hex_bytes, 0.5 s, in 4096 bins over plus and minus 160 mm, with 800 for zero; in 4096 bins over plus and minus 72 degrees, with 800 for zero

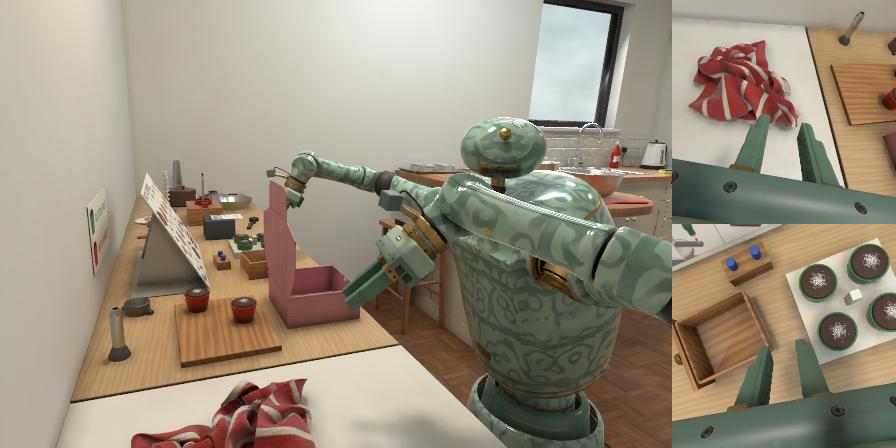R -186 321 1359, -46 89 -8, -21 -2 98, 25. L 33 253 607, -74 67 -6, -8 0 100, 30. Base. Camera 448, 1 23 97, 100 -3 0

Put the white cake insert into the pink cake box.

8027FB7FE800800800C5C7FF7FB802800800800B977694FE842
